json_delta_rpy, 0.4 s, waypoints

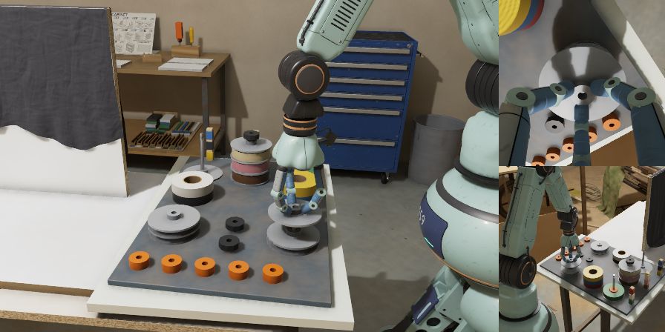R 372 89 143, 0 0 -100, -27 96 0, 22, tips 0 -18 146, 17 10 146, -16 9 146. Base. Camera 411 840 554, 6 -91 -41, -100 -7 2

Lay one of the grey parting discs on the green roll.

{"arm": {"position": {"x": -6.5, "y": -87.0, "z": 47.5}, "rotation": {"roll": 0.0, "pitch": 0.1, "yaw": 0.0}, "grip": 0.05, "thumb": {"thumb_x": 0.0, "thumb_y": 10.3, "thumb_z": -4.5}, "index": {"index_x": -12.5, "index_y": -6.8, "index_z": -6.4}, "middle": {"middle_x": 12.4, "middle_y": -6.6, "middle_z": -6.4}}}
